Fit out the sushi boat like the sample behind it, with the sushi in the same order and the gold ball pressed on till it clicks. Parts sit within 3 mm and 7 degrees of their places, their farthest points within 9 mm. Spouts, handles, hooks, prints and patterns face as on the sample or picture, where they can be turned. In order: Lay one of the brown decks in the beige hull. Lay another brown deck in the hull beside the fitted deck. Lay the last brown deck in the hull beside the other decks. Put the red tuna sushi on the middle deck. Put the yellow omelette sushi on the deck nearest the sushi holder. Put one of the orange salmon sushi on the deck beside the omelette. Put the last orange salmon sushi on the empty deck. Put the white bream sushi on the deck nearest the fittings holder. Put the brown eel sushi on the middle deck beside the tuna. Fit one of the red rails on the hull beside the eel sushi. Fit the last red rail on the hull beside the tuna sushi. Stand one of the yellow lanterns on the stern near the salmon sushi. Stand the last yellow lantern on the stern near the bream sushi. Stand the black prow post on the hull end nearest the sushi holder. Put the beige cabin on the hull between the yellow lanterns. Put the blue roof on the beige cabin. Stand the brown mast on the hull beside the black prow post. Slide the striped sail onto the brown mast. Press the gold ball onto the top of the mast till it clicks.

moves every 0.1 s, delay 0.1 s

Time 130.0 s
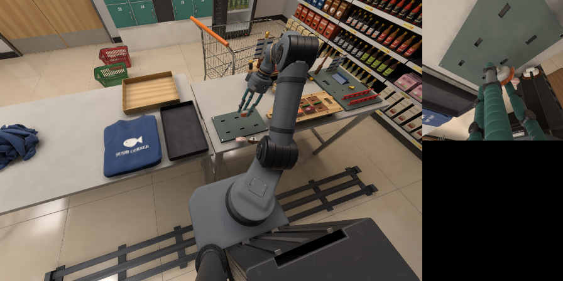C558 R544654391474594477592531523044e558558357

R502499487500482500500
R502498487499482500500
R503498487499482500500
R503498487500482500500
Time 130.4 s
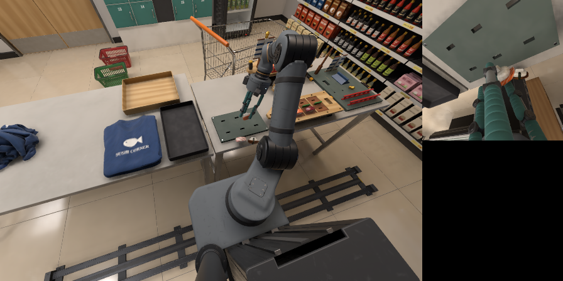C558 R546653385482594470582531548044e556557356

R503498487500482500500
R503498488500482500500
R503499488499482500500
R504499488500482500500
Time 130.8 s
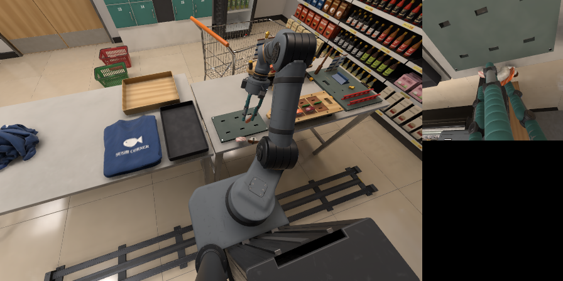C558 R547653381489594467568531567044e553555354

R503499488500482499500
R503498487500482499500
R503498488500482500500
R504498488499483500500
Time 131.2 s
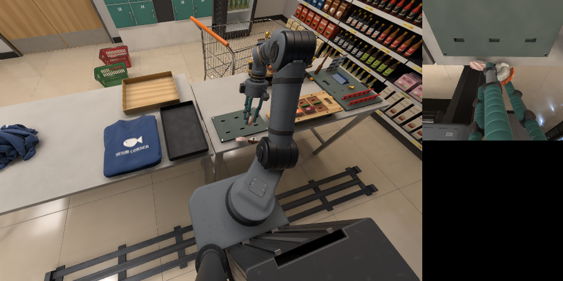C558 R548652375499594466547530583044e551552350

R503499490499485500500
R502499492500488500500
R501499495500492500500e501499494
R501499496500495500500
